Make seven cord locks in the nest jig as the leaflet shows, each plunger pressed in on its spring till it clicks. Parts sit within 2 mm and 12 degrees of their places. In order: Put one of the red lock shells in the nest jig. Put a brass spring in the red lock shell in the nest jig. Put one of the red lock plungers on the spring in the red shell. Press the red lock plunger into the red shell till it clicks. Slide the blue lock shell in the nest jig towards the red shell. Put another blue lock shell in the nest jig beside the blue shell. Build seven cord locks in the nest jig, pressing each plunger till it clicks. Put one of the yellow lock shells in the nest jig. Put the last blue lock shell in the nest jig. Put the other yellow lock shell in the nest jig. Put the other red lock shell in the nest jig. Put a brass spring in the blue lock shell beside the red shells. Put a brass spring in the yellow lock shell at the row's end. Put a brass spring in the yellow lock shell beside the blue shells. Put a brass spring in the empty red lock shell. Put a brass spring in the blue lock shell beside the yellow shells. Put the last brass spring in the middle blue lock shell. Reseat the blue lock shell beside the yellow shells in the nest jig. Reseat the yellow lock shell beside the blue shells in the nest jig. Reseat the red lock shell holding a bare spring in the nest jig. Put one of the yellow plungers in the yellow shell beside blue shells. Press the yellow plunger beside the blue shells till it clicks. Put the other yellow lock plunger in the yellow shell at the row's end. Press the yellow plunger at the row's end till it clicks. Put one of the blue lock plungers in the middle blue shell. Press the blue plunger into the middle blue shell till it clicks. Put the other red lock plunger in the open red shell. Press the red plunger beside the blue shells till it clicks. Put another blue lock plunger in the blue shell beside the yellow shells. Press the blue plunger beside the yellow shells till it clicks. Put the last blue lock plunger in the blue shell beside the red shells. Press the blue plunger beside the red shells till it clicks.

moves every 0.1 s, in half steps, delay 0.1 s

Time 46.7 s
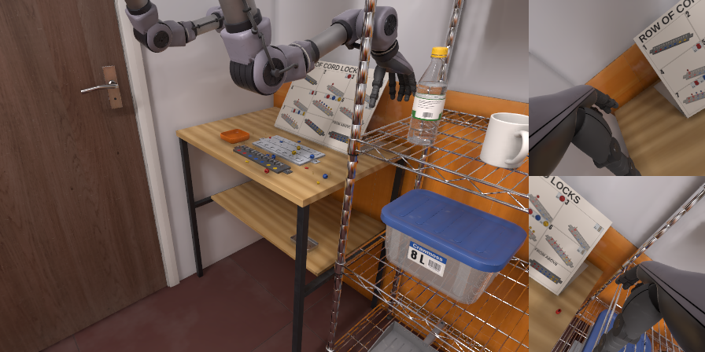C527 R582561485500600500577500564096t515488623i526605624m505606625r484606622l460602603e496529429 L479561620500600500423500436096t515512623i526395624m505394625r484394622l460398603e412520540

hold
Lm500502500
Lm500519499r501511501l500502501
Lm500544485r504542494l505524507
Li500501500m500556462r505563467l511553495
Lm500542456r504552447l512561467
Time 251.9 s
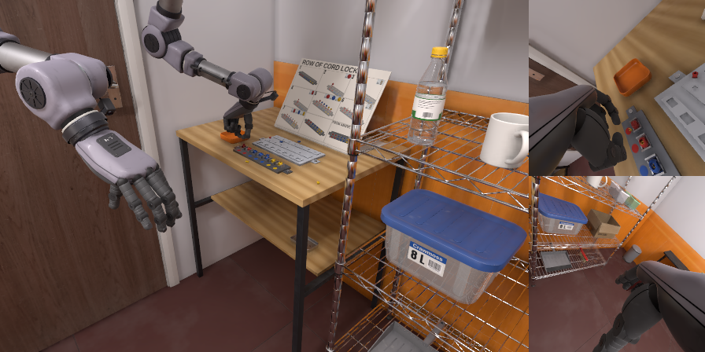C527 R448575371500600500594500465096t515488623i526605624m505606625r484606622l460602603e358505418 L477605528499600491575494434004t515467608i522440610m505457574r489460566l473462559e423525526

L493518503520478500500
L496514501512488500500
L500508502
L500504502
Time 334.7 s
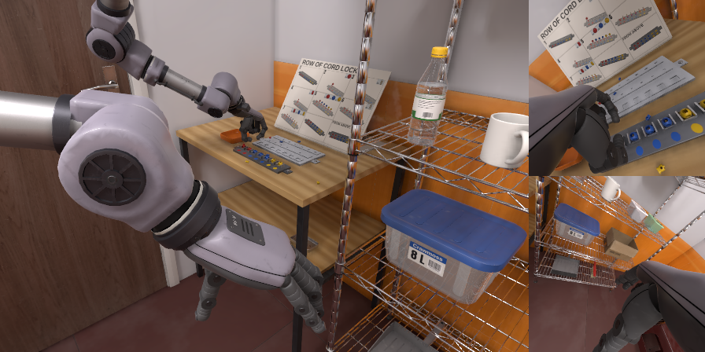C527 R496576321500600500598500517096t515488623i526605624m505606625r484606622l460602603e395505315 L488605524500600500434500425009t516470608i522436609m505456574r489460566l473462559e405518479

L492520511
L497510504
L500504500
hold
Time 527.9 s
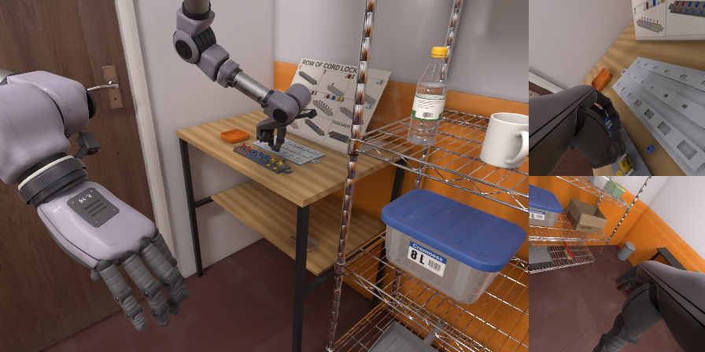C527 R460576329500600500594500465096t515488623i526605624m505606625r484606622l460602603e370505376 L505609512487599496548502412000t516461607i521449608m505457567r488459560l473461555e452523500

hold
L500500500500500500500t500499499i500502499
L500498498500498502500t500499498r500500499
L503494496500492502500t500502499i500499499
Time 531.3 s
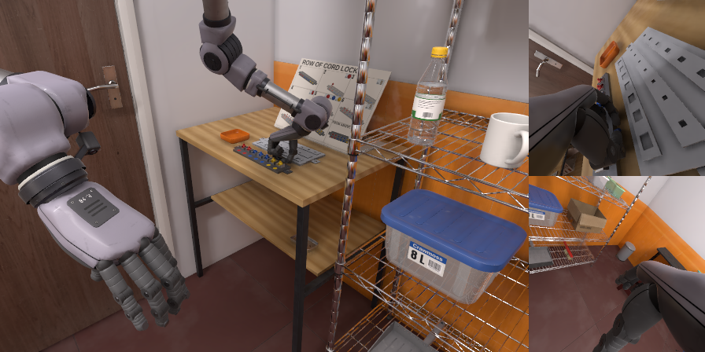C527 R460576329500600500594500465096t515488623i526605624m505606625r484606622l460602603e370505375 L511618507480597483578505437000t515463608i522442609m505457574r489460566l473463559e470530495

Lt500498500i499504500
Lt500497500i499505500
Lt501500499i500501499
L500502500t501498498i500502498m500500497r500499498l500500498
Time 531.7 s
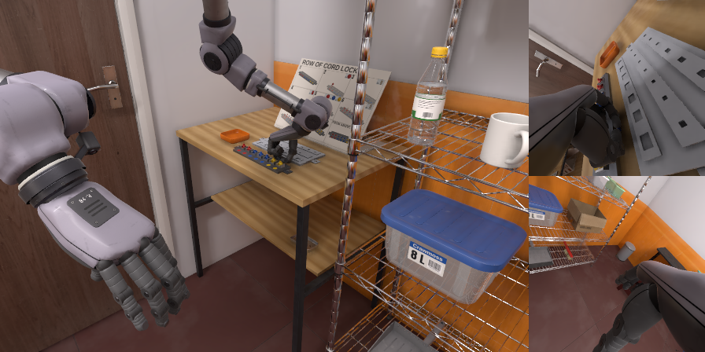C527 R460576329500600500594500465096t515488623i526605624m505606625r484606622l460602603e370505375 L511618507480597483578505437000t515461608i521446610m505457574r489460566l473463559e470530495

Lr500500497
Lt501497499i500503499m500500497l500500497
Lm500500497r500500497
Lm500500497r500500497l500500498
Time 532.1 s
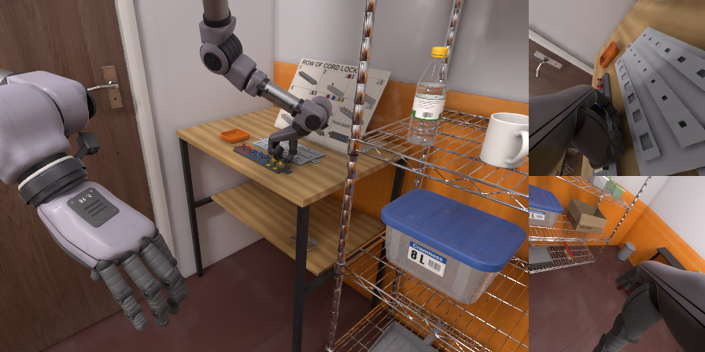C527 R460576329500600500594500465096t515488623i526605624m505606625r484606622l460602603e370505375 L511618507480597483578505437000t515462608i521446609m505457571r489460564l473463557e471530495

Lm500500497l500499498
Lm500500497r500499498
L500498500
L500488498r500499499l500499499
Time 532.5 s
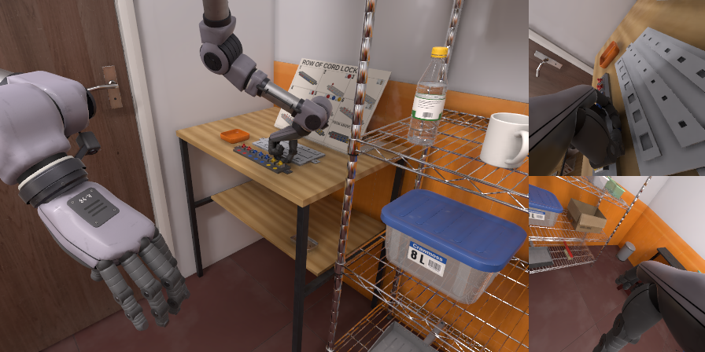C527 R460576329500600500594500465096t515488623i526605624m505606625r484606622l460602603e370505375 L511618507480597483578505437000t515462608i521446609m505456568r489460561l473462555e470530495

L500478498496502499500
L505476495490508500500
L510482492482514501500
L513488486476520499500
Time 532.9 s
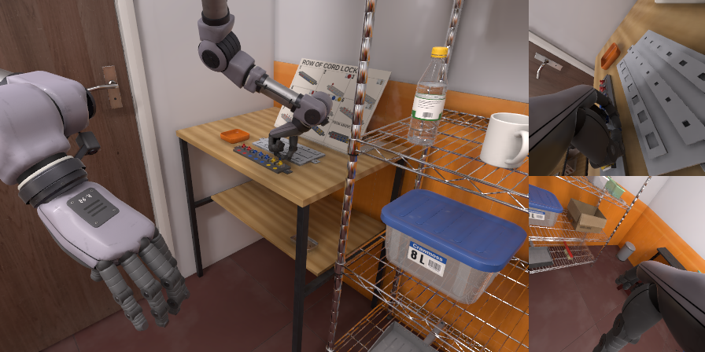C527 R460576329500600500594500465096t515488623i526605624m505606625r484606622l460602603e370505375 L511614506480596480576503435000t516462608i521446610m505457566r488459560l473461554e469528498

L515490485472524499500
L515492483469526500500
L517494483470526498500
L518494481470526498500
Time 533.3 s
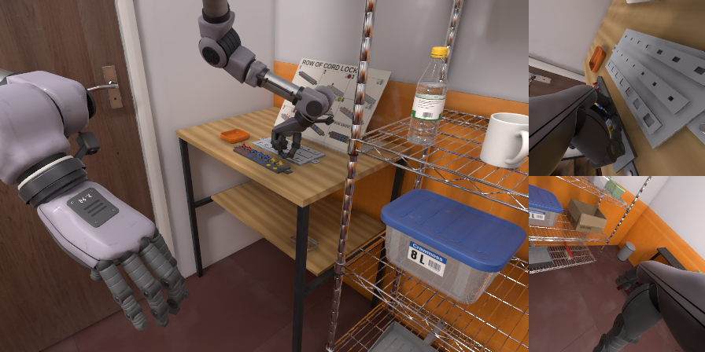C527 R460576329500600500594500465096t515488623i526605624m505606625r484606622l460602603e370505375 L514612503476591466565489425000t516462608i521447610m505457566r488459560l473461554e469526501

L514496482472526499500
L515496483472526497500
L517496483472526495500
L515498483472526495500
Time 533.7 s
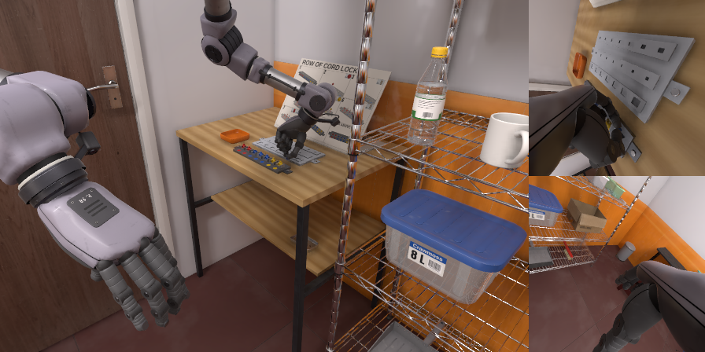C527 R460576329500600500594500465096t515488623i526605624m505606625r484606622l460602603e370505375 L517611498469583453549472418000t516462608i521447610m505457566r488459560l473461554e471525503

L516500481472528495500
L516498481472528495500
L515498483473528493500
L515498483473528493500
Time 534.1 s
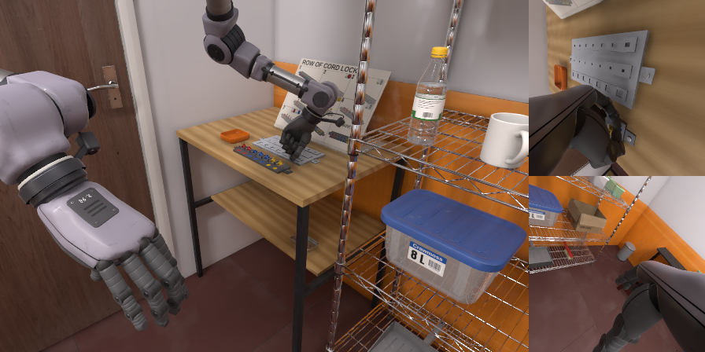C527 R460576329500600500594500465096t515488623i526605624m505606625r484606622l460602603e370505375 L520610494462574444532454417000t516462608i521447610m505457566r488459560l473461554e472524504

L515500483475528493500
L515500483477528492500
L514500482477528492500
L514498482475530491500
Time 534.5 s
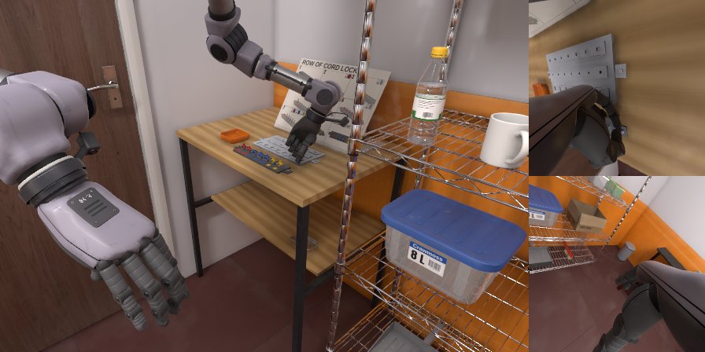C527 R460575329500600500594500465096t515488623i526605624m505606625r484606622l460602603e370505375 L523609490453565440512438423000t516462608i521447610m505457566r488459560l473461554e474524504

L514500482476530489500
L513500484478530490500
L511500484478528490500
L514498482478528488500
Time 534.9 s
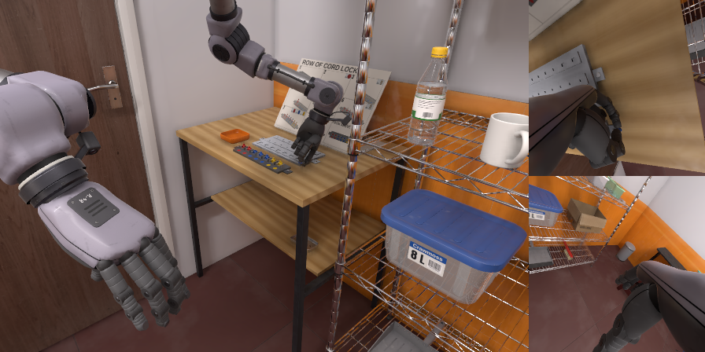C527 R460576329500600500594500465096t515488623i526605624m505606625r484606622l460602603e370505376 L525609487444558441492425434000t516462608i521447610m505457566r488459560l473461554e475524504

L513498484478530488500
L511500484480530488500
L511500484480528486500
L509500483478530486500
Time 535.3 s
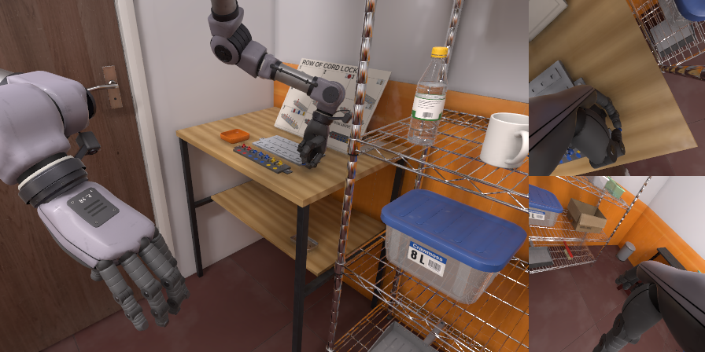C527 R460576329500600500594500465096t515488623i526605624m505606625r484606622l460602603e370505376 L528609483436554445473418450000t516462608i521447610m505457566r488459560l473461554e477524503

L509500485479530484500
L511500486481530484500
L508498487483530485500t500497499i500503498m500499500r500499499
L509498485483530483500
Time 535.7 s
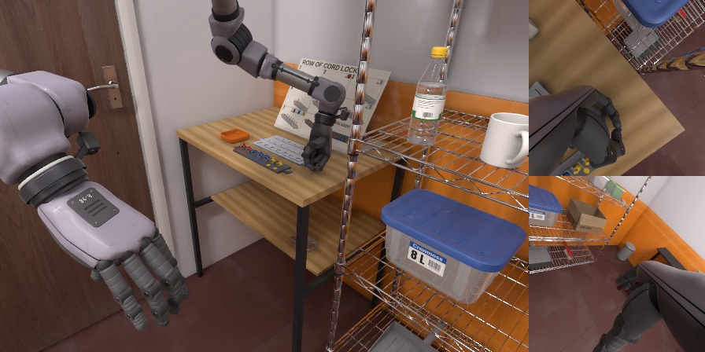C527 R460576329500600500594500465096t515488623i526605624m505606625r484606622l460602603e370505375 L529609480431554451455416471000t516462608i521447610m505457566r488459560l473461554e477525503

L507498487483530483500
L505500487483530483500
L504500489485528483500t500498499
L503500493490516488500i500502499r500501501
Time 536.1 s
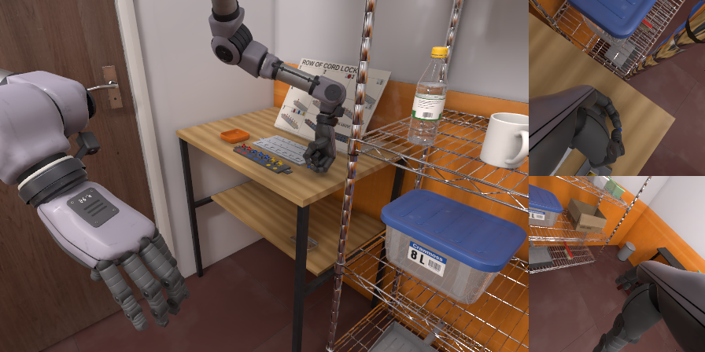C527 R460576329500600500594500465096t515488623i526605624m505606625r484606622l460602603e370505375 L531608478428557461441420493000t515462608i521447609m505456566r488458559l473461554e477525503

Lm500501501
hold
Lr500500501l500500501
L500500500498502500500
